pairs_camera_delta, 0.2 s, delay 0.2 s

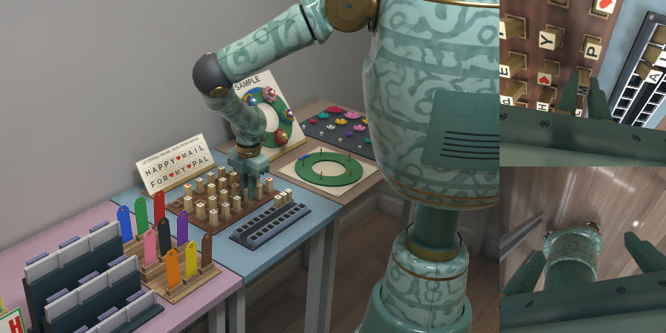R 626 -8 1749, -1 87 49, 99 6 -8, 110. L -5 69 1683, -1 87 49, 75 33 -57, 15. Base. Camera 924, 1 -87 -49

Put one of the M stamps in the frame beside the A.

R: position x=+0 y=+0 z=+0 | L: position x=+21 y=-37 z=-37 rotation rx=+0.0 ry=+0.0 rz=-0.1 grip=-15
